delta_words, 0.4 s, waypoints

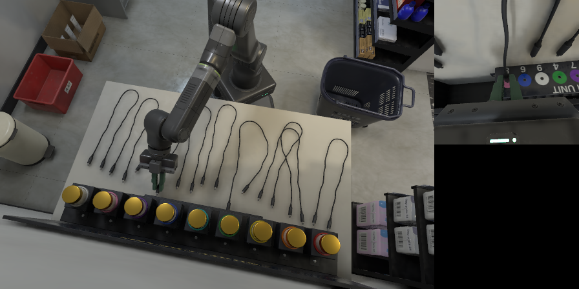R -188 831 159, -12 71 -69, 98 0 -18, 11. Base. Camera 882, 1 94 35, 100 -1 0

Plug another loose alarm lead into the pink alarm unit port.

R left 2 near 18 close 10 B500500500
